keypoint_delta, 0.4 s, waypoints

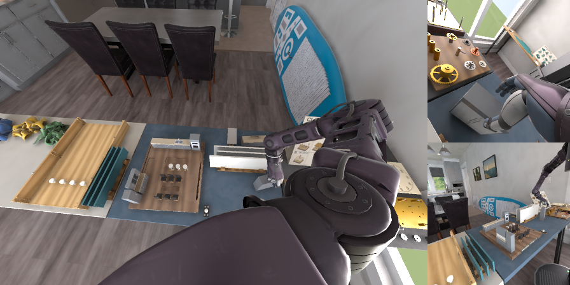R 278 665 221, 0 100 0, 23 0 -97, 54, tips 13 6 104, 20 72 106, 5 72 105, -9 34 55, -18 34 49. Base. Head -25 58. Camera 807, 0 85 53, 100 0 0

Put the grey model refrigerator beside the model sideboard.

R499531501499499504502500496t500500500i500500500m501501501r500500500l500500500 B500500500 E501500
